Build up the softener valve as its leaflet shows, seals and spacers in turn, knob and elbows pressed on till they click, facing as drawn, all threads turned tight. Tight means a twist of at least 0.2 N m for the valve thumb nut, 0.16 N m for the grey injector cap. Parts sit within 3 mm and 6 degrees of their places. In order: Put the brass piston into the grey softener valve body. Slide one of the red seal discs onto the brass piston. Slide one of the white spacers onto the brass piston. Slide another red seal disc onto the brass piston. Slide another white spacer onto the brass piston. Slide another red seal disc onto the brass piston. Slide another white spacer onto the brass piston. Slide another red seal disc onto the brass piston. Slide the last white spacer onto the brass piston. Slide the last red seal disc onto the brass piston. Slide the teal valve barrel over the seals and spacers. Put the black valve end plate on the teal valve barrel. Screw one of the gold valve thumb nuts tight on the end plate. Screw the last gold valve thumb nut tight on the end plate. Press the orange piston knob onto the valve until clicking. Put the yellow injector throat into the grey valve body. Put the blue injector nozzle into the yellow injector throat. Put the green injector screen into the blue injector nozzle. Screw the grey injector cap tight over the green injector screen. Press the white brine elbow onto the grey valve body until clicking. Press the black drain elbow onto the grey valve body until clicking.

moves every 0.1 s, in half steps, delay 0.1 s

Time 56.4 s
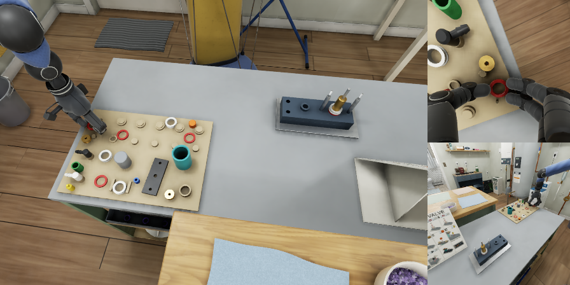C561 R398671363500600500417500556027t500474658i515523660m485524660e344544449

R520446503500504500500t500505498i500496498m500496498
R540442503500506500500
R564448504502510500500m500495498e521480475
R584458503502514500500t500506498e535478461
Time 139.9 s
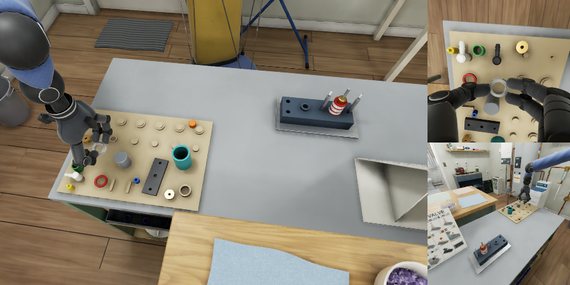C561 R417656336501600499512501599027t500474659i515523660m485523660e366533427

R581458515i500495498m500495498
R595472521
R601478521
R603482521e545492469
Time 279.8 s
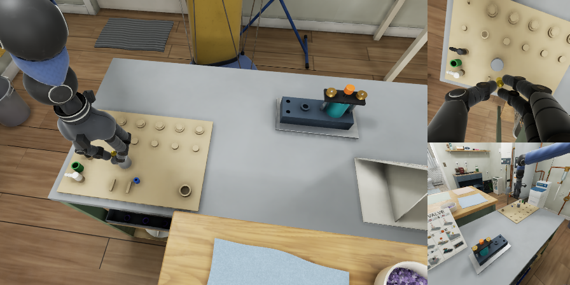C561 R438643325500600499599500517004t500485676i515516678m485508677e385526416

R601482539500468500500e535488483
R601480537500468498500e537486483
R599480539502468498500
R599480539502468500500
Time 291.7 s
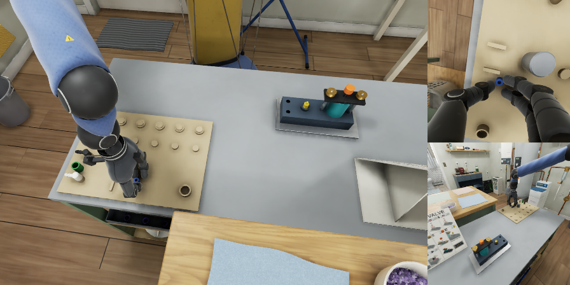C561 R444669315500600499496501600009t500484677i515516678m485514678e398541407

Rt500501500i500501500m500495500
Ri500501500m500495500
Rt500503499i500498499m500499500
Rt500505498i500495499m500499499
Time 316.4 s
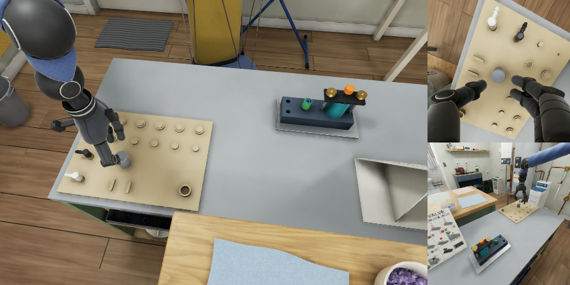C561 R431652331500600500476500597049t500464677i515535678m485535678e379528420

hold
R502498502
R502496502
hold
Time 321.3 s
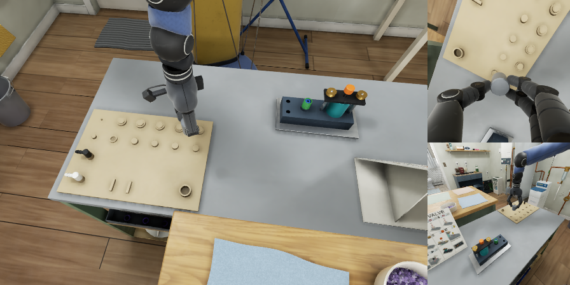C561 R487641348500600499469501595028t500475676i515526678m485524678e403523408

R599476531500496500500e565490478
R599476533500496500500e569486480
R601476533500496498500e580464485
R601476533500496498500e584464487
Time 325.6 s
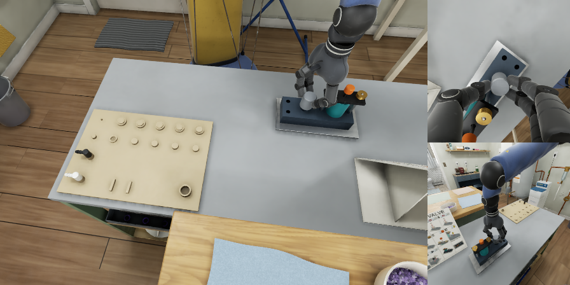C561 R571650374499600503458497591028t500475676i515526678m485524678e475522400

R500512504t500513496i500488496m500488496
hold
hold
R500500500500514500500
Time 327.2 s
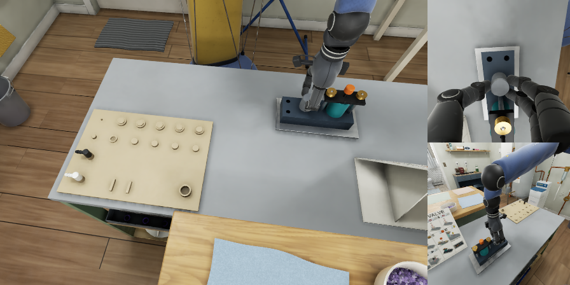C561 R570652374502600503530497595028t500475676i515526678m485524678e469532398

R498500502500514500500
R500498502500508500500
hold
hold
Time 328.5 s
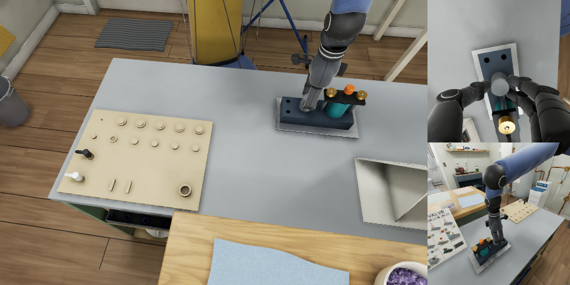C561 R570652374509600501536496593031t500472676i515527678m485525678e459534397

R495492518491500466500t500496500i500505500m500506500
R487492524495502478500t500497500
R479494533498500490500i500502500
R483496543t500501499
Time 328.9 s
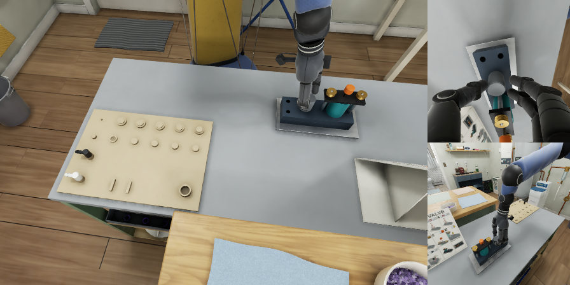C561 R568651377527596496536494593044t500464677i515531678m485531678e441538397

R491498546t500503499
R509498546t500505499e504500500
R523498541
R537498533t500505499
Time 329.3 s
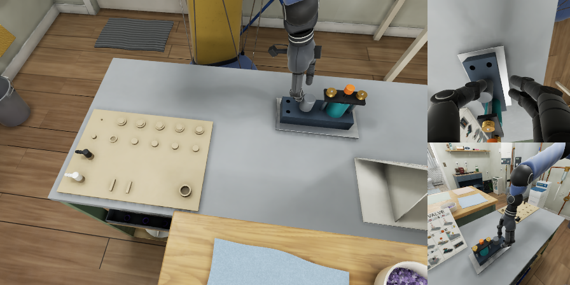C561 R566651386528596496536494593045t500464677i515531678m485532678e440538397

R547498518t500505499
R548498500t500502500
R546498488
R535498475t500497501
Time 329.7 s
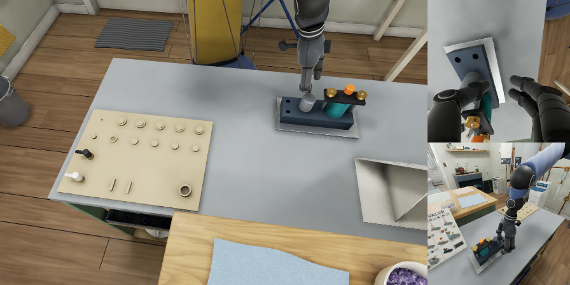C561 R576651389528596496535494593037t500472675i515531678m485532678e449539396

R525498465500500500500t500495501
R509498458t500494502e510500500
R493500456t500492502
R475500461t500491502
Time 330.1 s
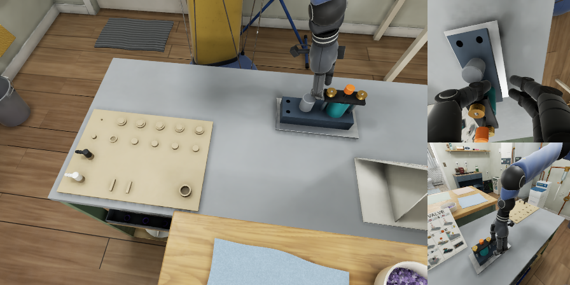C561 R580651381528596496535494593036t500473675i515531678m485532678e452538396

R463500471t500491502
R454502485t500493501
R454500501
R459498519
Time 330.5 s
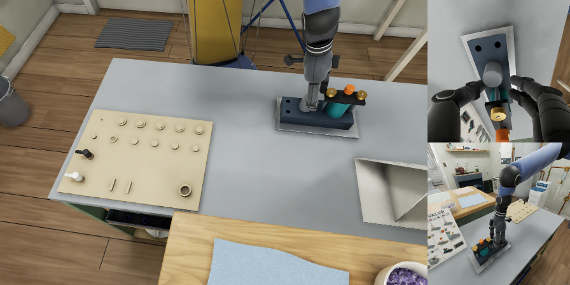C561 R572651376528596496535494593047t500462678i515531678m485532678e444539396

R467498529t500501500
R479498539t500504499e476498503
R493498544t500505499e490500500
R509498544t500505499e506500500
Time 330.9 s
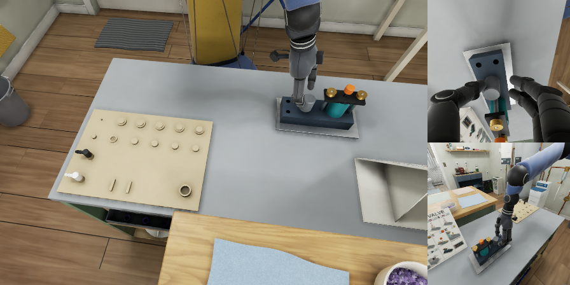C561 R566651382528596496535494593047t500462677i515531678m485532678e439538397

R523498539t500505499
R535498531t500505499
R545496517t500505499
R548498500
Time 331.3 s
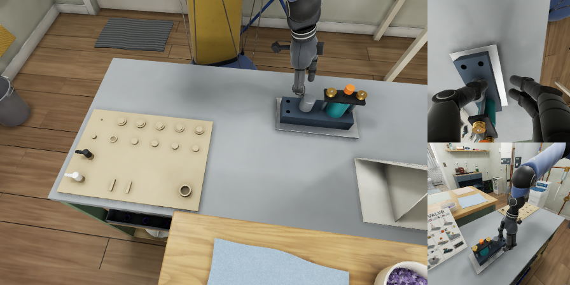C561 R570652389528596496536494593041t500468676i515531678m485532678e444538396

R546498488
R537498473t500497501
R525498463t500496501
R509498458t500494502
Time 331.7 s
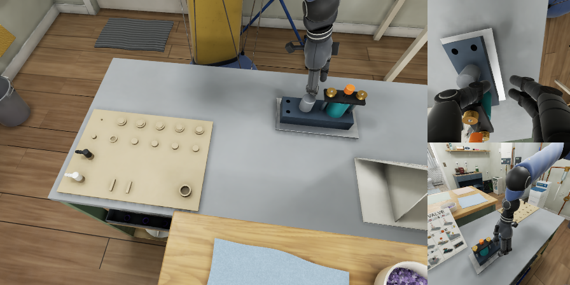C561 R579651386527596496535494593036t500473675i515531678m485532678e452539396

R493500456t500492502e498500500
R477502461t500491502
R463500471t500490502
R454500485t500492501
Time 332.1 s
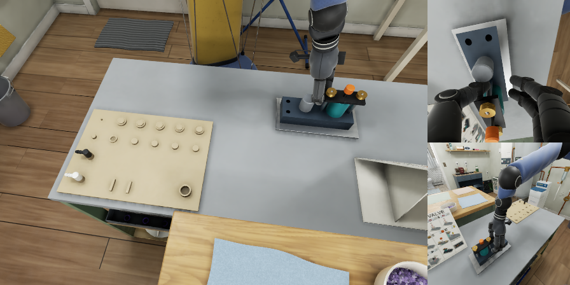C561 R578651377528596496535494594042t500467677i515531678m485532678e450538396

R452500498
R470498501t500501500
R490498496t500503500
Rt500504499
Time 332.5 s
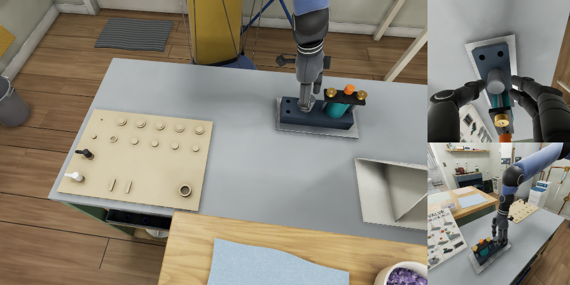C561 R570652376528596496535494593047t500462677i515531678m485532678e443539397

Rt500504499
hold
hold
R500496502
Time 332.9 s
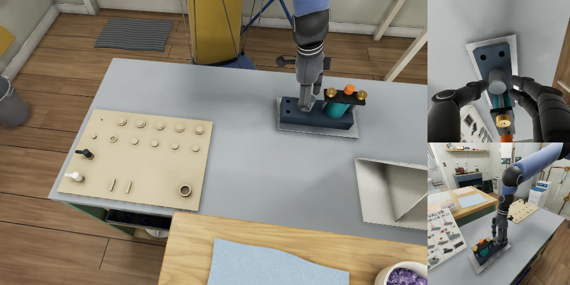C561 R570652375528596496535494593043t500466677i515531678m485532678e443539397

hold
hold
R504496506
R502496510
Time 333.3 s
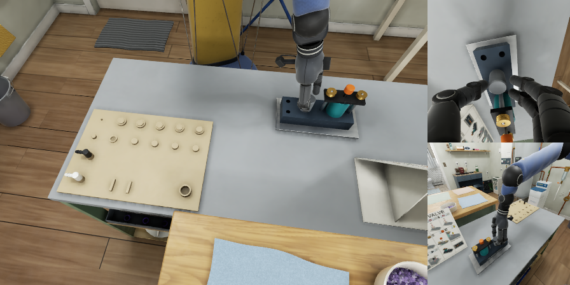C561 R570652375528596496535494593042t500466677i515531678m485532678e443539397

R491496520
R477496531
R477498541t500503500e476498503
R492498546t500505499
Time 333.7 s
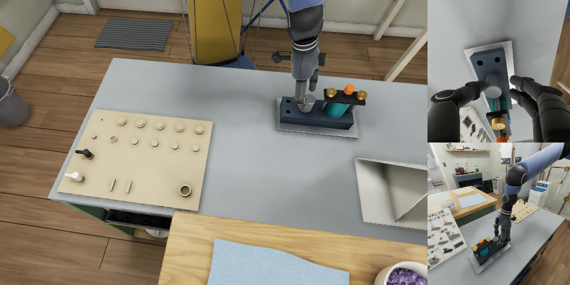C561 R566652380528596496535494593045t500464677i515531678m485532678e439538397

R509498546t500505499
R523498541t500506499
R537496531t500506499
R547496518
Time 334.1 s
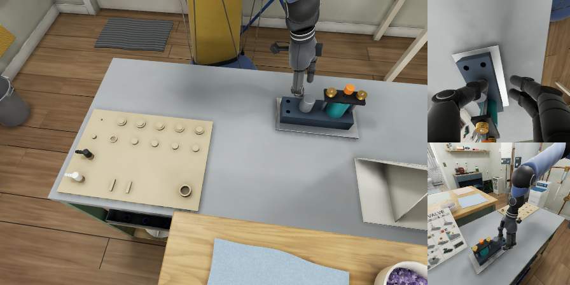C561 R569652389527596496536494593040t500469676i515531678m485532678e442538397

R548498502
R544498489
R533498475t500498501
R523498465e526500499
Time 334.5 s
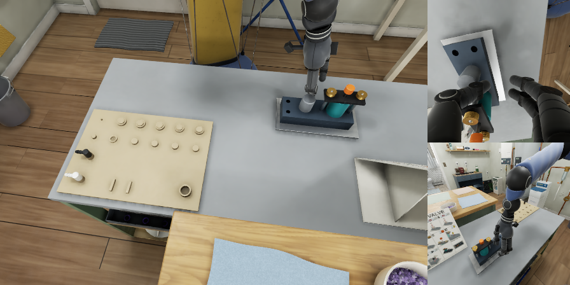C561 R579651387527596496535494593037t500472676i515531678m485532678e451539396

R509500460t500495501
R495500458t500493501
R477500463t500492501
R463500471t500492502
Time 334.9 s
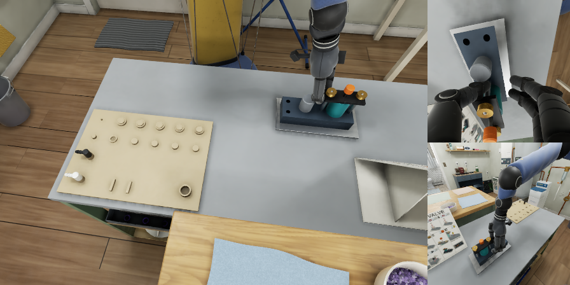C561 R579651378528596496535494594039t500470676i515531678m485532678e451539396

R454500485t500493501
R452498504
R459498519
R467498529t500502500e466498503
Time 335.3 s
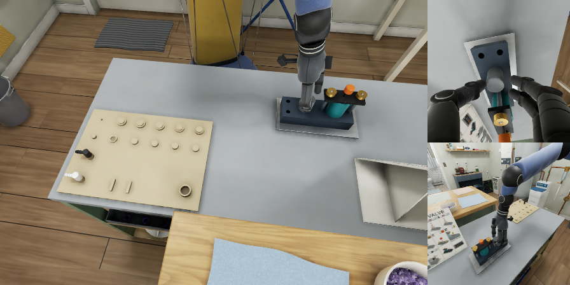C561 R569652377528596496535494593047t500462677i515531678m485532678e442539397

R481498539t500503500
R493498544t500504500
R507500544t500505499
R521498541t500506499
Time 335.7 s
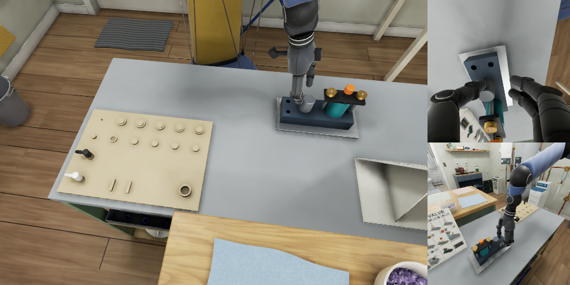C561 R566652385528596496536494593046t500463678i515531678m485532678e439538397

R537496531t500506499
R549496520t500506499
R550498502e544500497
R546500487
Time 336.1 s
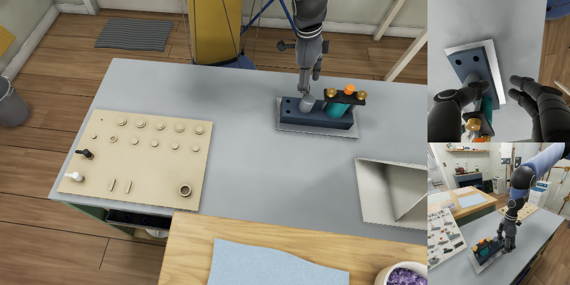C561 R575652389527596496536494593038t500470676i515531678m485532678e447538396

R533498473t500498500
R523498465t500496501
R509498460t500495501
R495498458t500493502
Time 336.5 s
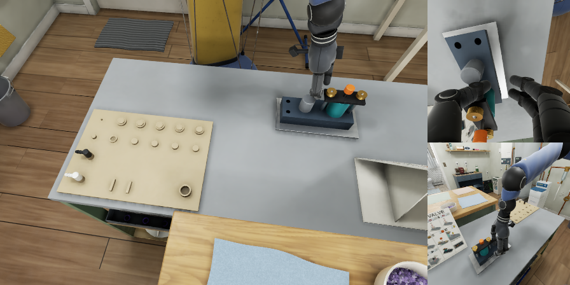C561 R580652382528596496535494593036t500473675i515531678m485532678e453539396

R477500463t500492502
R463500471t500492502
R454500485t500493501
R452500502
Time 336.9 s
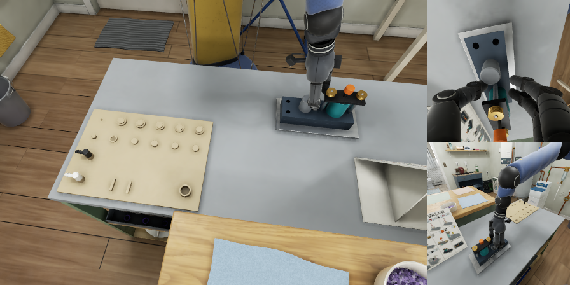C561 R574652376528596496535494594045t500464677i515531678m485532678e447539396

R459498517e460498503
R467498529t500502500e464498503
R479498539t500503499e478498503
R491498544t500504499e486506500
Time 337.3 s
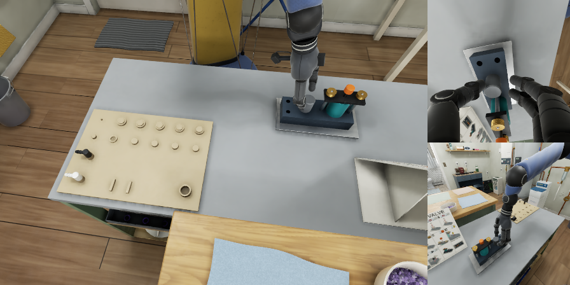C561 R566652381528596496535494593047t500462677i515531678m485532678e439538397

R509498544t500504499e502508498
R523498541t500505499e518504497
R537498533t500506499e532504497
R549498518t500506499e542504497
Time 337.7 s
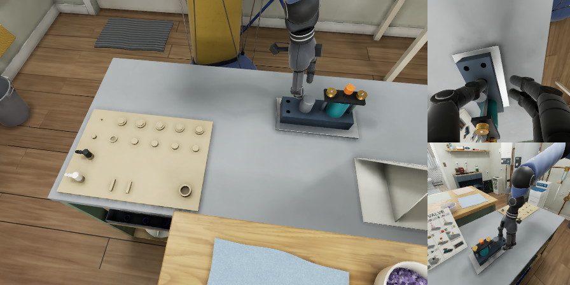C561 R569652389527596496536494593043t500466676i515531678m485532678e442538397

R550496500t500503500e542504497
R546498488
R535498473t500498501
R523498465t500496501
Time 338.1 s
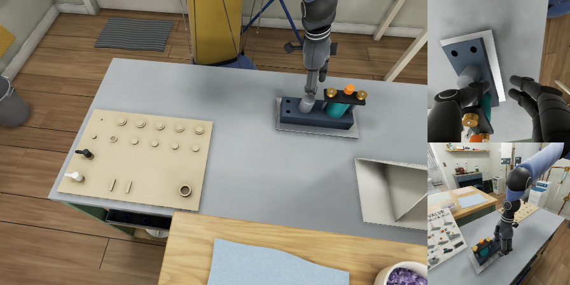C561 R579652387527596496535494593037t500472676i515531678m485532678e451539396

R507498458t500494501
R493498456t500493501
R477500463t500491502
R465502471t500491502
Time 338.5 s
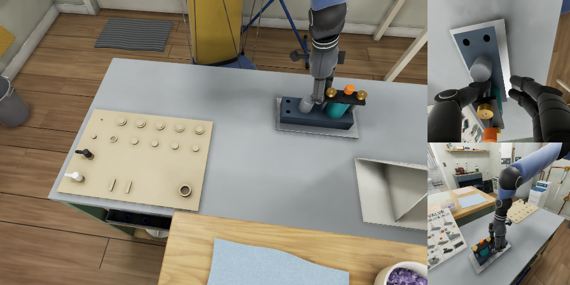C561 R579652378528596496535493594037t500472675i515531678m485532678e451539396

R453502483t500490502
R448502496t500492501e458498503
R468496501
R490496498t500501500
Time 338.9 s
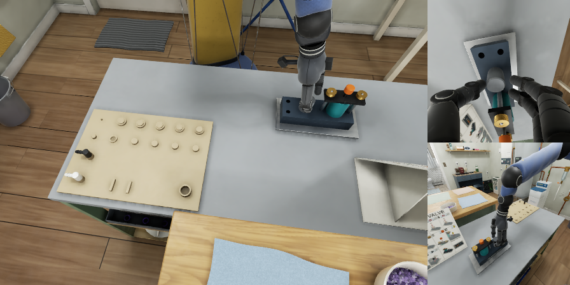C561 R570652375528596496535494593047t500462677i515531678m485532678e444538397

R502498498t500504500
R502500500t500505499
hold
hold
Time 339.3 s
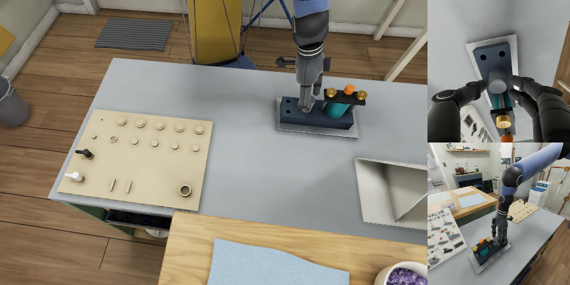C561 R570652375528596496535494593043t500466677i515531678m485532678e444538397

R500496502t500501500
hold
hold
hold
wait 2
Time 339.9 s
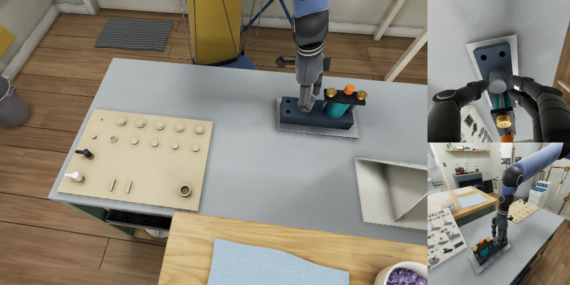C561 R570652375528596496535494593042t500467677i515531678m485532678e444538397

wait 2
R502498502496488504500
R502498502494474510500
R504498502494470512500
R504498500494470512500
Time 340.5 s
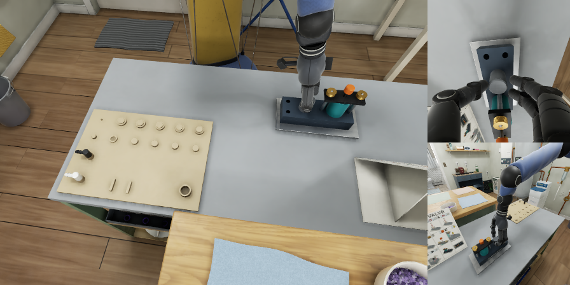C561 R570652375523597497521498598042t500467677i515531678m485532678e449535397

R504498500494470512500
R502496500494470512500
R504496502496468512500
R504498502496468512500
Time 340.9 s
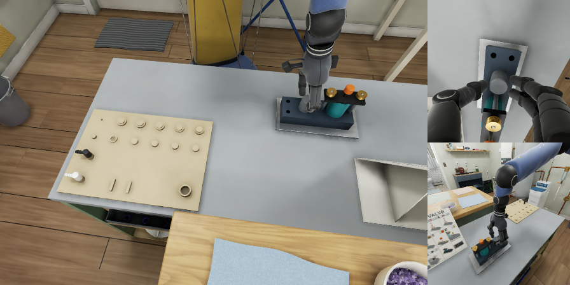C561 R570652374515599498497503600042t500467677i515531678m485532678e457531397

R504498502496470512500e546478504
R502498500496470510500
R504498502498470510500
R502500502500470512500
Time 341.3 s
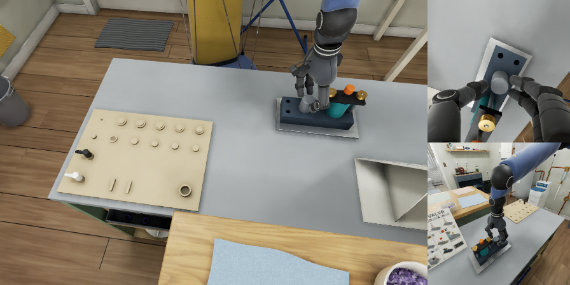C561 R570653374508600499474503596042t500467677i515531678m485532678e466526399

R504498500500468512500
R502498500498472510500
R502498502498484506500
R500496502500494502500
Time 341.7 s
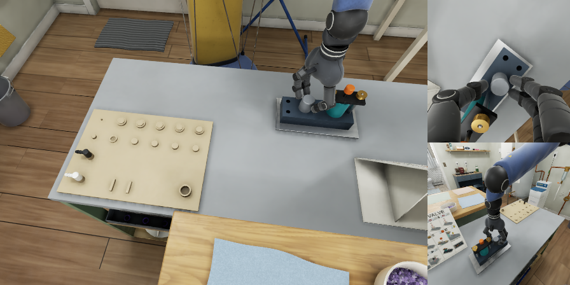C561 R571653374501600499455501590042t500467677i515531678m485532678e473523400

hold
hold
hold
hold
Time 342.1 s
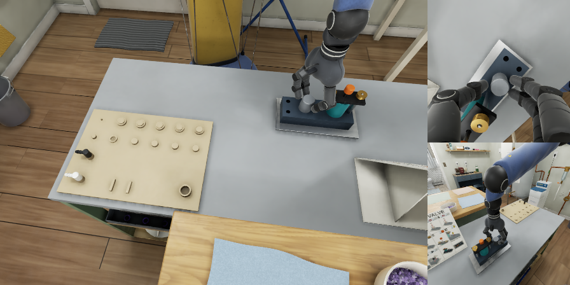C561 R571653374501600500455501589042t500467677i515531678m485532678e473523400

R502498504
R502498504
hold
R502498502
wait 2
